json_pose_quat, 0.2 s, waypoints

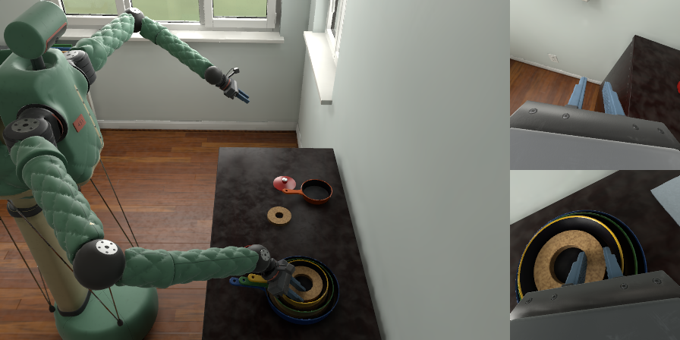R 921 -533 58, 71 -20 -68, -28 -96 0, 31. L 773 522 178, 76 4 -64, 5 -100 0, 31. Camera 709 -1316 1267, 5 76 -65, 100 -5 2
{"right": {"position": [0.921, -0.533, 0.058], "rotation": [0.054, 0.907, -0.129, 0.396], "gripper": 0.031}, "left": {"position": [0.773, 0.522, 0.178], "rotation": [0.009, -0.906, -0.024, -0.422], "gripper": 0.031}}

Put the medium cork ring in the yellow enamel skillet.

{"right": {"rotation": [0.053, 0.908, -0.130, 0.396], "gripper": 0.046}, "left": {"position": [0.773, 0.522, 0.179]}}
